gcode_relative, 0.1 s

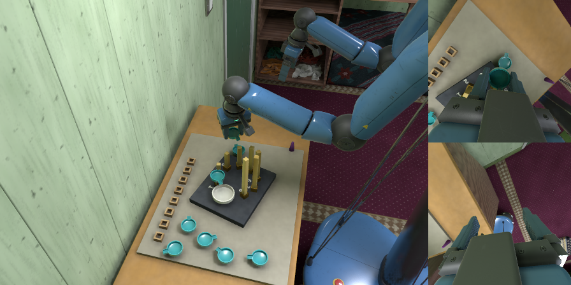R 524 -200 153, 17 0 -98, 0 -100 0, 94. L 562 201 138, 15 -25 -96, -72 -69 7, 43. Camera 175 1003 935, 36 -63 -69, -88 -47 -3

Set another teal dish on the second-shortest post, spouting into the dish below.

T2 G91 G1 X3.4 Y18.4 Z4.1 A-0.9 B-0.3 C-4.2 S33.1
